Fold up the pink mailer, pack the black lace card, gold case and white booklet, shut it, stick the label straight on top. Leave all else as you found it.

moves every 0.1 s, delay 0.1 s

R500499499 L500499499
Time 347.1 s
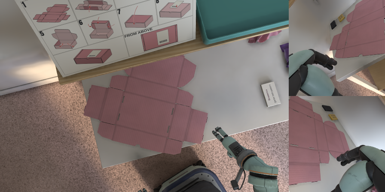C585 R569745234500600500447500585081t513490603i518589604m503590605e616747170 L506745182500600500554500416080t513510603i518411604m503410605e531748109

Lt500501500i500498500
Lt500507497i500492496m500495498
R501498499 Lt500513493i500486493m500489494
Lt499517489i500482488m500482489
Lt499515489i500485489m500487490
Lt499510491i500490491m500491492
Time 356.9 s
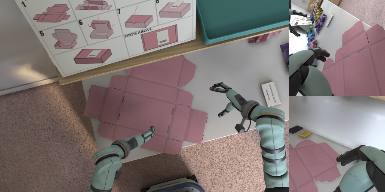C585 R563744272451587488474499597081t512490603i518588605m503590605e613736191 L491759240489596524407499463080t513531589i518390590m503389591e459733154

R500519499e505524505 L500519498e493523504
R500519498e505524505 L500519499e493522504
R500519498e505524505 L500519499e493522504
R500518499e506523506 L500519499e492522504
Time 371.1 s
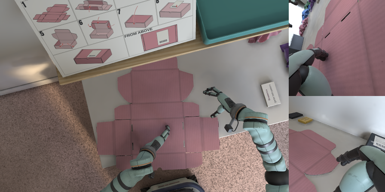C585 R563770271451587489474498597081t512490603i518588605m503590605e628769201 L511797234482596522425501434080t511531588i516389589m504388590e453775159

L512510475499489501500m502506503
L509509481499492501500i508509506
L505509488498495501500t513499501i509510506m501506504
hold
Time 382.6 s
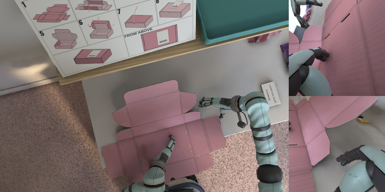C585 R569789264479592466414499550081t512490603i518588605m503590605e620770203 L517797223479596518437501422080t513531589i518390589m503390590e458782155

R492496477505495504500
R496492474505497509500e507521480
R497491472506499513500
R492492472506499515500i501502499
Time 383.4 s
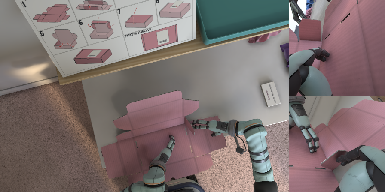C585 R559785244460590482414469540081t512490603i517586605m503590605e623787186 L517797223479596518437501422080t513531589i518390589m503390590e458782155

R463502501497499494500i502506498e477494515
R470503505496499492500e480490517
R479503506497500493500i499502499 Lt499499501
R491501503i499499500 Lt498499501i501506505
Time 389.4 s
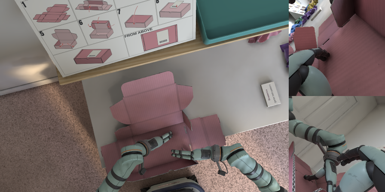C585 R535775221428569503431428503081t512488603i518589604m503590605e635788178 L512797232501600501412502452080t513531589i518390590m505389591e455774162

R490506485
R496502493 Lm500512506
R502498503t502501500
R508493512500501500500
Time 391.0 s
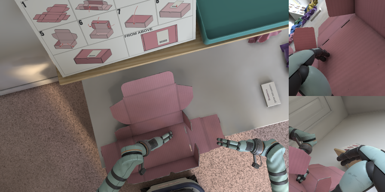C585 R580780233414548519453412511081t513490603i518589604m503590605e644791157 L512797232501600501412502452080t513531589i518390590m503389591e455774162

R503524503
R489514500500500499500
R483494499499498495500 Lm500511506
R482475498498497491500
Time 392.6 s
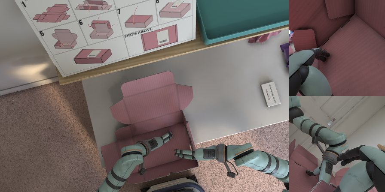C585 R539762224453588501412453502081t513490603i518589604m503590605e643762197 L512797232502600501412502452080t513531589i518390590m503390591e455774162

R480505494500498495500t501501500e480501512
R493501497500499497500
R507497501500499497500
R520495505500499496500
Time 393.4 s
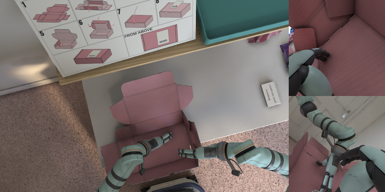C585 R547760226472596499404472497081t514492603i518589604m503590605e643752202 L512797232501600501412501452080t513531589i518390590m503390591e455774162

R502483511504500487500t499495499i500504498m500504498 L492496496498497501500t500492507i500509507m500509507
R482490507507501488500t499488495i500510494m500510494 L484488493497495500500t499488509i500513509m500513509
R466502504510501490500t499482492i500515490m500516490 L472484489496493499500i500512509m500512509
R458513502511501492500t498482488i500518487m500517488 L462483485495492497500t499493505i500512508m500511508
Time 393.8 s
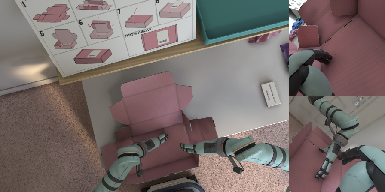C585 R546755231491599507401491496081t513485601i518594601m503595602e639739208 L507794230502600498415501448080t513523596i518399597m503399598e452772161

R460523502509501494500t499487489m500513490 L456484483494490496500i500510506m500510506
R466531503506500496500 L454486483494489496500t500497502m500506503
R475539504504500498500e474530500 L453489485494489496500t500496502m500504502
R482545505t500499499 L452492488493489495500t500494503
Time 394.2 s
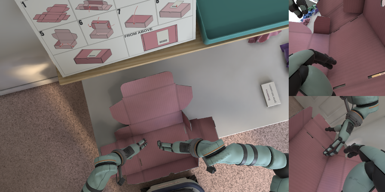C585 R530767233500598518400500496081t512470589i518610590m503610591e623742215 L488788222509599491424501435080t513517600i518410604m504409605e438768152

R488548503 L452495491493488494500t500492502i500508502m500505501e482493479
R493548501 L451499495493486494500t500499500i500501500m500501500e487496482
R496543500 L456502504494487494500t500495501m500501500
R498535499 L464505514494488494500t500500501i500496499m500498500
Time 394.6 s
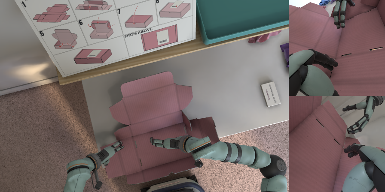C585 R525787235500598519400500496081t512469589i518610590m503611590e618756212 L466786219521596484438500422080t513511602i518414605m504412606e429764141

R500525498 L475508525495490494500
R501516499 L484508533496492495500
R501510499 L492507528498495497500
R501506499 L497504519499497499500
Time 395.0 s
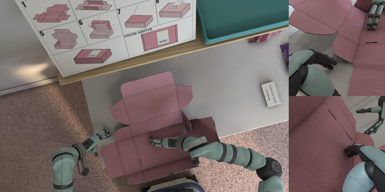C585 R524797235499598519400500496081t512469589i518610589m503611590e617763208 L456790231533592480449500414080t512511603i518411604m504411606e431763147

Rt501500500m500499501 L500502510
L501500504500499500500
Rm501499502 L501500501
Rt502500501i501499502m502499502
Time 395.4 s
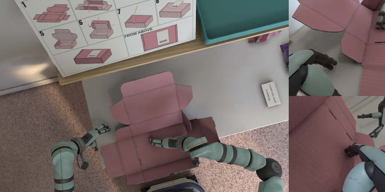C585 R524798235498598519400499496081t511469588i517611589m502611590e617763208 L455791234534592481451500413080t512510603i518411604m504411606e434762152

Rt503500501
Ri501498502m502498502
Rt503500501
Rt503500501 L501499501
hold
Rm502498502
hold
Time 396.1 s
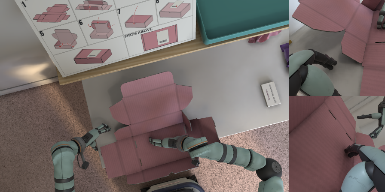C585 R524797235498598519400499496081t512468589i518611590m503611590e617763208 L456791235534592481451500413080t512510603i518411604m504411606e435762152

Rt502501501i501498501m502497502
L503499500500501501500
L508499500501502501500
Rt503501501 L514499499502504501500
L519497495503505502500
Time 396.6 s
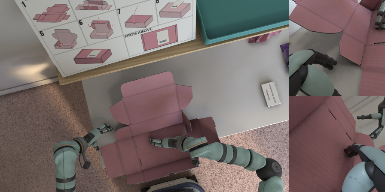C585 R524797235498598519400499496081t512469589i518610589m503611590e617763208 L458791235533593481449500414080t512510603i518411604m504411606e435762153

Ri501498502m503497503 L520494489506504500500
Rt503501501 L516489483509503496500
Rt503501501 L515487479511502493500
Rm502496502 L518488480513501491500
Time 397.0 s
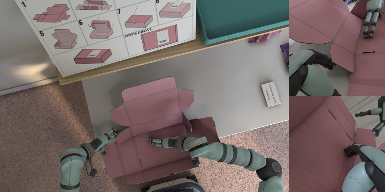C585 R524797235498598519400499496081t513469589i518610590m503611591e617763208 L466788230534594489445511417080t512510603i517411604m504411606e434766147

Rt503501501 L523490484513501491500
L529492490510501492500i501499500e512523487
L533494497505500496500
L535496506499500500500
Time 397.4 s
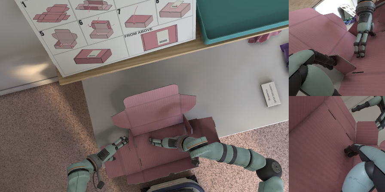C585 R524797235498598519400499496081t513469588i518610590m503611590e617763208 L477784224544590505447531421080t512510603i517412604m504411606e435775137

Rt504501502 L533499513494500504500
L527502517490500506500
Rm503496503 L519504516489500507500
Ri500497502 L512503512492500506500
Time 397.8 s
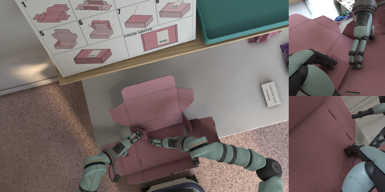C585 R524797235498598519400499496081t513469589i518610590m503611590e617763208 L490785230538592495445519418080t512510603i518411604m503412606e439773146

L505501506m500498499
Rm502495503 L498499499501500500500
L491497491506500497500
L486494485510500494500
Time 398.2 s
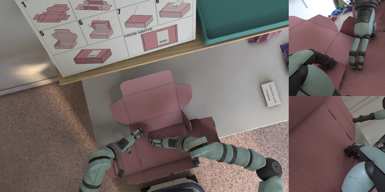C585 R524797235498598519400499496081t513469589i518610590m504611591e617763208 L491785231536593493445514418080t512510603i518411604m504410605e440770151

L481493481513498493500e495519466
L478494480515496495500e497521461
L479495478516495497500e498521458
Rt503501501 L483495474517494499500e502521455
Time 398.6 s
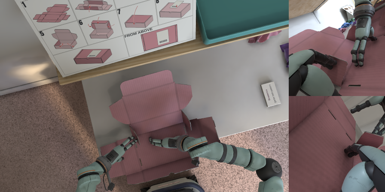C585 R524797235498598519400499496081t513469589i518610590m503611591e617763208 L482783224543589514450536421080t512510603i518411604m504410605e438778137

Rm503494503 L489495469517493500500m500501500e509523451
L497496464517493500500
L503498460516493500500
L509501457516492500500
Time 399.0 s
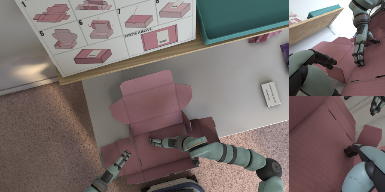C585 R524797235498598519400499496081t513469589i518610590m503611591e617763208 L478781210540582541458556428080t512511603i518411604m504410605e441788115

L516502462514493500500e542522448
L522501475512495500500
L523497493508498499500
Ri500498501 L519492511504503498500
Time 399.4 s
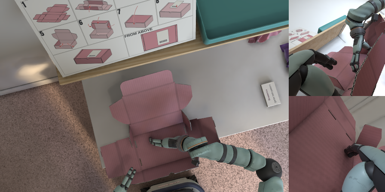C585 R524797235498598519400499496081t513469589i518610590m504611591e617763208 L486781197535572560464569437080t512511603i518411604m504410605e458797093

L515488523502508499500
L513484528501513500500
L515483527500516500500e477490550
L522486523500518499500e485490548
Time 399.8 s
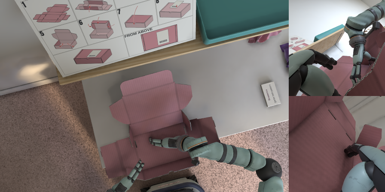C585 R524797235498598520400499496081t513469589i518610589m504611590e617763208 L493776207544570556457571445080t512512603i518411604m504410605e455797105

L529491516500518499500t501498501e494492541
Rm502495504 L534497509500516500500t501497501
L535502502500513500500
Ri500499502 L533507495500509500500
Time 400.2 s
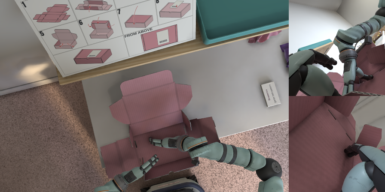C585 R524797235498598520400499496081t513469589i518610589m504611591e617763208 L506774213557570543444572458080t513512603i518411604m504410605e451793123

L526510492500505500500t501497501
L517508492
L507503496
L495497502
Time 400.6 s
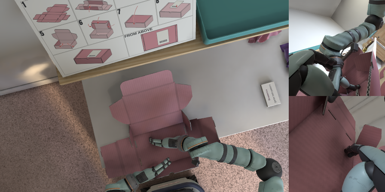C585 R524797235498598520400499496081t513469589i518610590m504611591e617763208 L516777210560570539441572462080t513509604i518411604m504410605e455795124

Ri501498501 L485492505500499500500
Rm501494503 L476489507500496500500t501500500e491495501
L468489505501493499500t501501499
L462492500502492498500
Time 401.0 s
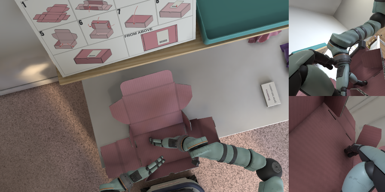C585 R524797235498598520400499496081t513469589i518610590m504611591e617763208 L508774213558570542443572460080t513509604i518411604m504410605e453794125

L458496493503494495500t500502499
Rt504501502 L454499488505498493500t499502500e497502475
L453503486506499493500
Ri500498501 L453508485507498493500
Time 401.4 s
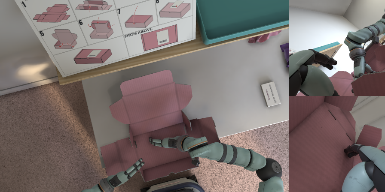C585 R524797235498598520400499496081t513469589i518610590m503611591e617763208 L488773209561562550452578461080t513511603i518411604m504410605e449793116

L453511485506496493500
L454514486506494493500
L460519488505493494500
R501506500 L470526492504494496500
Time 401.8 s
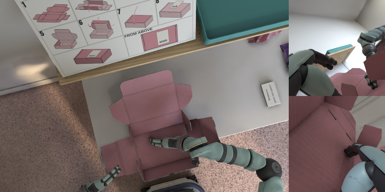C585 R524797235498598520400499496081t513469589i518610590m503611591e617763208 L468778203563550559463586466080t513511603i518411604m504410605e451795105

L484527497502497498500
Rt503501501i501499501 L501521503
L512506507498501502500
L516486508495502505500
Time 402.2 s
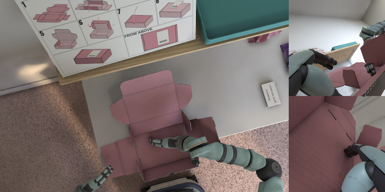C585 R524797235498598520400499496081t513469589i518610590m504611591e617763208 L463788202562547563467588466080t513511603i518411604m504410605e456797103

Rt503501501 L518470507493504508500
L521463508491505509500
L525461510491505509500t503494502
L530463510491505510500t504493503e471478525
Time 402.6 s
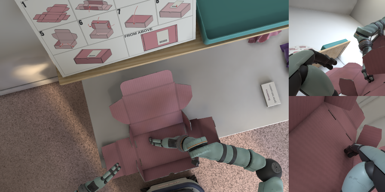C585 R524797235498598520400499496081t513469589i518610590m504610591e617763208 L470775205558562553454579459080t511515601i518411604m504410605e447792107

L534468511492505510500
L537474512492504509500t502494502
L540479512493504509500t502495502
Ri500499501 L542485512493505510500
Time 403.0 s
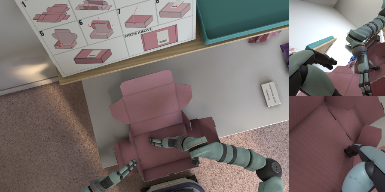C585 R524797235498598520400499496081t513469589i518610590m504610591e617763208 L485763210551576540440564453080t513511603i518411604m504410605e434781119

L543492512493505510500e499480545
L544499512493504510500e507484545
L541504511493504509500e511487542
L535506509495504508500t501499500e514491534
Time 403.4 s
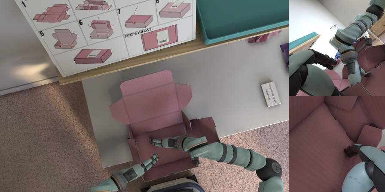C585 R524797235498598520400499496081t513469589i518610590m504611591e617763208 L504761215540588527427548451080t514508604i518411604m504410605e432771139

L525506506497503506500
Rt502501501 L512503503498501503500t500501500
L498500499498500502500
L484496495498501503500
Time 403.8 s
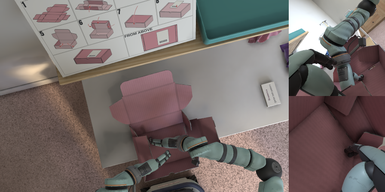C585 R524797235498598520400499496081t513469589i518610590m504611591e617763208 L512764217533592521422539451080t513508604i518411604m504410605e437767150

L471492492497502505500t501501500
Rt502502502 L462489491495502507500
L461484492494502510500t500501499
L466478495494501511500
